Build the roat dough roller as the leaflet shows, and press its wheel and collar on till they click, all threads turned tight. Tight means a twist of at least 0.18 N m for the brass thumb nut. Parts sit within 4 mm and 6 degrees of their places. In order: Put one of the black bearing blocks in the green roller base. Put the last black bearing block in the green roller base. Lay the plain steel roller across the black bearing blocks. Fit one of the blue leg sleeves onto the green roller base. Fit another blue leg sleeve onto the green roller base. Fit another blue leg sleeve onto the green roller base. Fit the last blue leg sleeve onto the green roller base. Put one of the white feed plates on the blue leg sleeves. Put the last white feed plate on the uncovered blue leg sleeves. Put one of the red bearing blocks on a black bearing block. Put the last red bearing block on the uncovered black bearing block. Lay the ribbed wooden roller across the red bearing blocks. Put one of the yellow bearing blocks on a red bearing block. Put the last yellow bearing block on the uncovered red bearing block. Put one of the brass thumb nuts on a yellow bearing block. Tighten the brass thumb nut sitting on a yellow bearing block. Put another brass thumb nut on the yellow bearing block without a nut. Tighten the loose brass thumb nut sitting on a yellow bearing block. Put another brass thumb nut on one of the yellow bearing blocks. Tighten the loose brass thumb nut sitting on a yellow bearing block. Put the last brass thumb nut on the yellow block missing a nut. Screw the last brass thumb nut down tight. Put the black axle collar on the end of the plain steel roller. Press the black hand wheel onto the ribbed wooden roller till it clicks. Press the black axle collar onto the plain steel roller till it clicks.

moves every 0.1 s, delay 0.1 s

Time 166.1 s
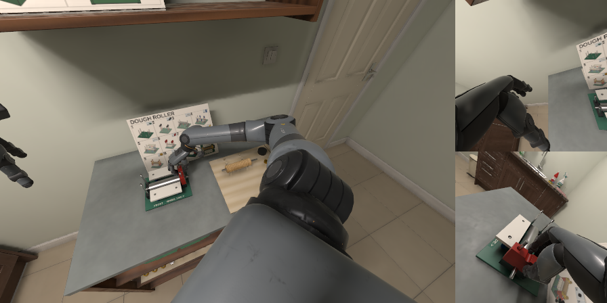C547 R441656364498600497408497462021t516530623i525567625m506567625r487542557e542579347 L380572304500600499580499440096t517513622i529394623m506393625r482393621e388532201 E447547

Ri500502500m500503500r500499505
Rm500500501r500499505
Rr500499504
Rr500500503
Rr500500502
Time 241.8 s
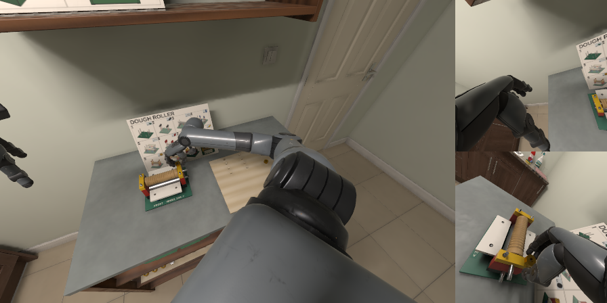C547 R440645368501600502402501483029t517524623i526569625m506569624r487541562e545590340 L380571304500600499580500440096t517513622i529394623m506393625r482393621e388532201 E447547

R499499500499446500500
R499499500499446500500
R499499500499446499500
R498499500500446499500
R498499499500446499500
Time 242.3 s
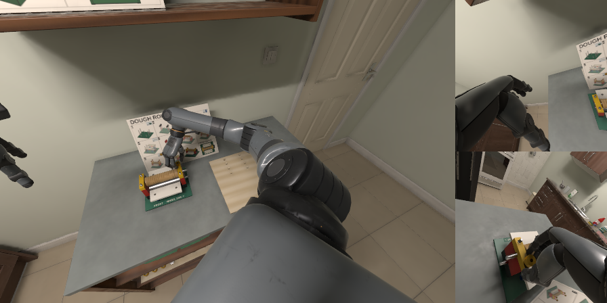C547 R440645368499600500462500408029t517524623i526569625m506569624r487540566e519586345 L380572304500600499580499440096t517513622i529394623m506393625r482393621e388532201 E447547

R499498499501457499500
R500498499501477499500
hold
hold
hold
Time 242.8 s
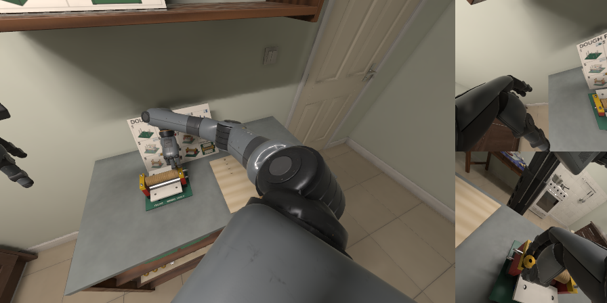C547 R440645368499600500521500402029t517524623i526569625m506569624r487540566e502581343 L380572304500600499580499440096t517513622i529394623m506393625r482393621e388532201 E447547

R499500500500503499500t500505500i499494499m500496500
R499500500500509499500t500510500m500490500
R500500500500527500500t500510500i500495500m500493500
R502500500500544501500t500504500i500501500m500501500
R503500500499552501500t501503499i500498499m500499499e556512506
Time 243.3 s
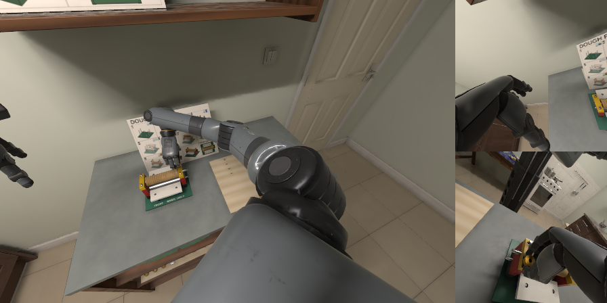C547 R440645368500600500502500400018t516530624i525566625m506563625r487540566e507583344 L380572304501600499580499440096t517513622i529394623m506393625r482393621e388532201 E447547

R502500500499553501500t502511496i499493498m500494497r500500498
R500500499500554500500t503517494i499489497m500489496r500500497
R500500499500553500500t503517494i499489497m500489496r500500497
R501500500500552501500t502518494i499489497r500500497
R500500499500551501500r500500497e539510486
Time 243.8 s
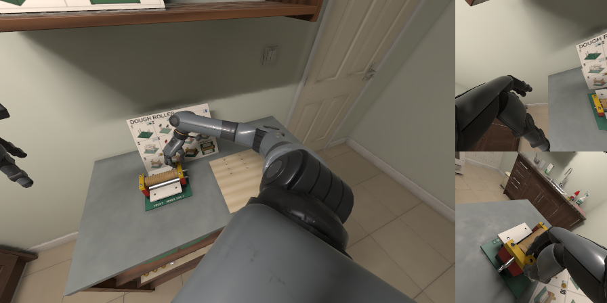C547 R440645368501600500417501444016t517532623i525565624m506563624r487540564e536588344 L380571304500600499580499440096t517513622i529394623m506393625r482393621e388532201 E447547

R500499499500551501500r500500497e528522479
R499499499500551501500r500500497
R499499499501552501500e505532473
R499499499501553501500r500501498
R499499500500554501500
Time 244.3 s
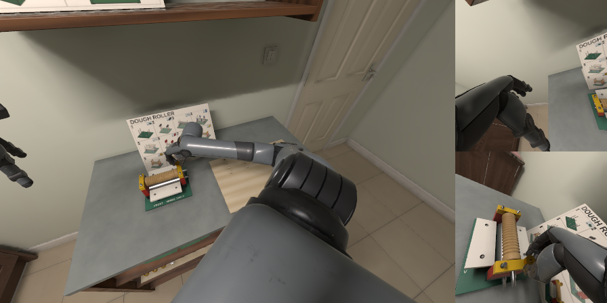C547 R440645368500600500407500536016t516532623i525565624m506563624r487540559e549599333 L380571304500600499580499440096t517513622i529394623m506393625r482393621e388532201 E447547

R498499500500553500500
R498499500501554499500r500501499
R499499501501554499500e453518483
R499499501500554499500
R499499501500552499500r500501499
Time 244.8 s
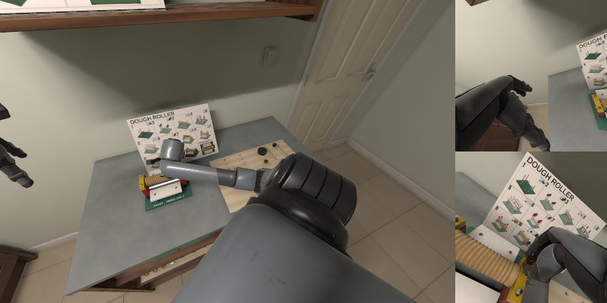C547 R440645368499600500481500598016t516531623i525564624m506562624r487542557e532615320 L380572304500600499580499440096t517513622i529394623m506393625r482393621e388532201 E447547

R499499500500535499500
R499499500500514499500
R500498500500503499500
hold
R500499500t503517495i499492498m500493497
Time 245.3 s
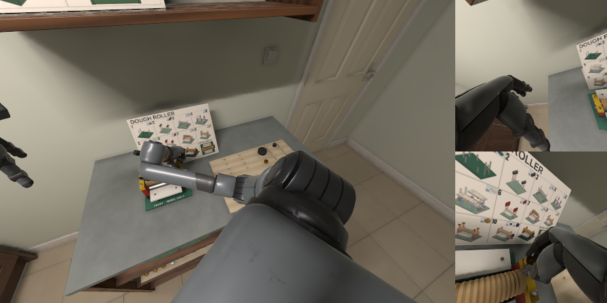C547 R440645368499600500533500595016t516531623i525564624m506562624r486543557e516616315 L380572304500600499580499440096t517513622i529394623m506393625r482393621e388532201 E447547

R500499500500498500500t501507498i500497499m500497499
R501499500500494500500t500499500i500501500m500501500
R501499500500477499500t500499500i500501500m500501500e524498509
R501499500500459499500t500499500i500502500m500502500
R501500499500449500500t500499500i500502500m500502500
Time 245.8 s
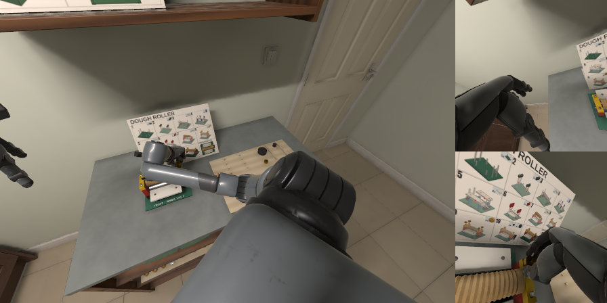C547 R440645368500600500517500598020t516529624i525565624m506564625r486543557e521616317 L380572304500600499580499440096t517513622i529394623m506393625r482393621e388532201 E447547

R502501499500446500500t499497500i500504500m500504500e550485518
R502501500500446500500i500502500
R501500500499446500500t500497500r500499502
R501500500499446500500m500501500r500499505
R501500500500447500500t501499500i500501500m500501500r500499505
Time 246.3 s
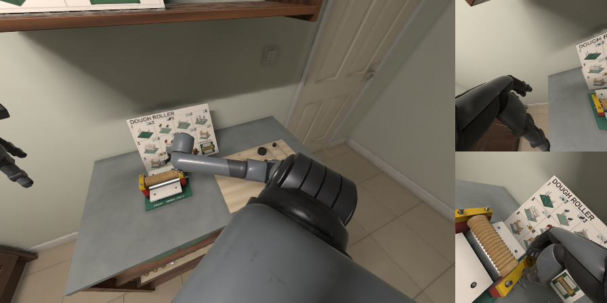C547 R440645368501600501428500569027t516525624i525568624m506568625r486542557e544607327 L380571304500600499580499440096t517513622i529394623m506393625r482393621e388532201 E447547

R500499501500447501500r500499506
R501500501499448500500r500499505
R501500502499449500500r500499504
R499499502499448500500
R498499500499446500500
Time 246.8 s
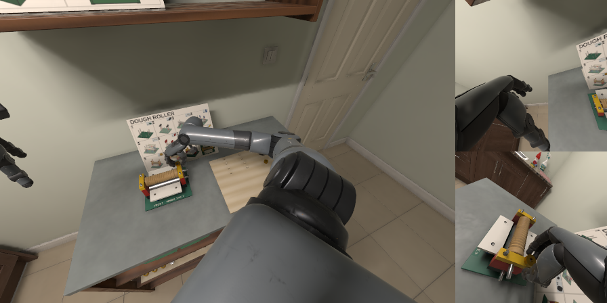C547 R440645368501600502403501478029t517524624i526569624m506569625r487540566e544590341 L380571304500600499580499440096t517513622i529394623m506393625r482393621e388532201 E447547

R498499499499445500500
R499499499499446500500
R499499500499446499500
R499499499500445499500
R499499499500447499500
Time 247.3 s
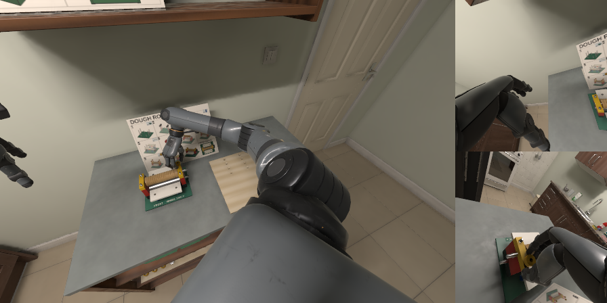C547 R440645368499600501467500406029t517524624i526570625m506569625r487540566e518585345 L380571304500600499580499440096t517513622i529394623m506393625r482393621e388532201 E447547

R499499499500462499500
R499498499500483499500
R501499499
hold
hold
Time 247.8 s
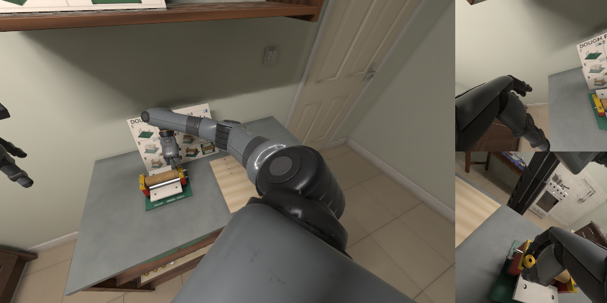C547 R440645368499600500521500402029t517524624i526570625m506569625r487540566e502581343 L380572304500600499580499440096t517513622i529394623m506393625r482393621e388532201 E447547

hold
hold
R499500499
hold
hold
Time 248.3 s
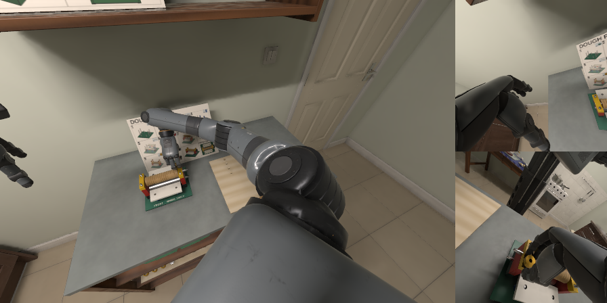C547 R440645368499600500521500402029t517524624i526570625m506569625r487540566e502581343 L380572304500600499580499440096t517513622i529394623m506393625r482393621e388532201 E447547

hold
hold
R500500500500503500500t500504500i500497500m500496500
R500500500500509500500t500505500i499491500m500490500
R501500500500526500500t500505500i499490500m500495500
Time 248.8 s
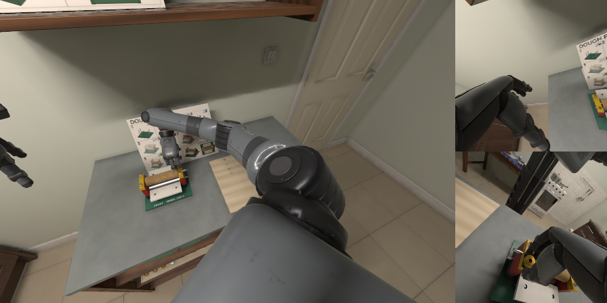C547 R439645368499600500517500402025t517526624i525568625m506567625r487540566e502581343 L380572304500600499580499440096t517513622i529394623m506393625r482393621e388532201 E447547

R502501500499543500500t500504500i500501500m500497500
R502500500499552501500t501503499i500498499m500497499e555512506
R501500500500554501500t502511497i500494498m500493497r500500498
R501500500500554500500t502517495i499488497m500490496r500500497
R501500500499554501500t502519494i499487497m500490496r500500497
